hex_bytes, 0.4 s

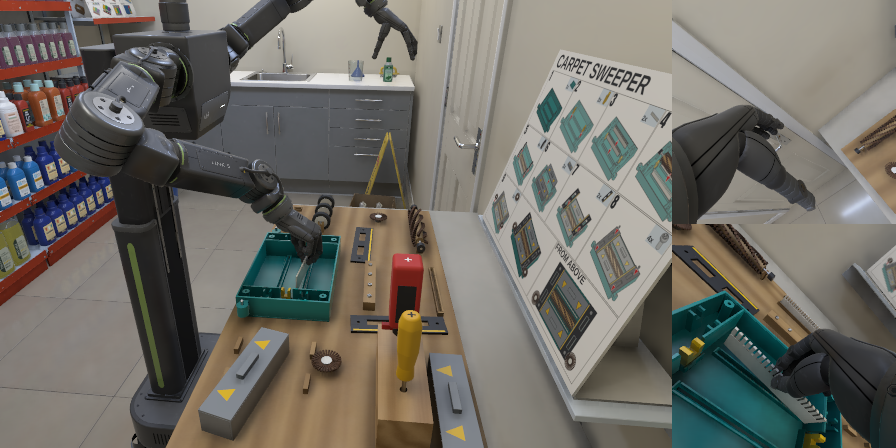R -57 481 809, 1 100 0, 100 -1 -7, 0, tips 13 34 105, 20 46 105, 6 44 106, -9 35 48, -18 35 44. L 153 110 1230, 0 100 0, -100 0 9, 81, tips 13 10 103, 18 -89 104, 3 -90 105, -11 -90 102, -24 -88 86. Base. Camera 548, 1 44 90, 100 -1 0

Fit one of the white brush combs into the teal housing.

7F27FE8397A17EE721FFF800800800800800800800800800800800800800800800800800800800800800000800800800800800800800800800800800800800800800800800800
